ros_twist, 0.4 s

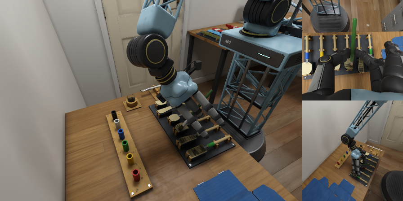R 574 227 119, -56 15 -82, 11 99 10, 3, tips 0 -16 174, 30 99 175, 0 11 177, -30 99 175. Camera 861 539 495, -28 -72 -64, -92 40 -4

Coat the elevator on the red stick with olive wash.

twist: {linear: {x: -0.057, y: -0.028, z: 0.000}, angular: {x: 0.00, y: 0.00, z: 0.00}}
gripper: {position: 0.000}
thumb: {thumb_x: 0.000, thumb_y: 0.000, thumb_z: 0.000}
index: {index_x: 0.000, index_y: 0.000, index_z: 0.000}
middle: {middle_x: 0.000, middle_y: 0.000, middle_z: 0.000}
ring: {ring_x: 0.000, ring_y: 0.000, ring_z: 0.000}
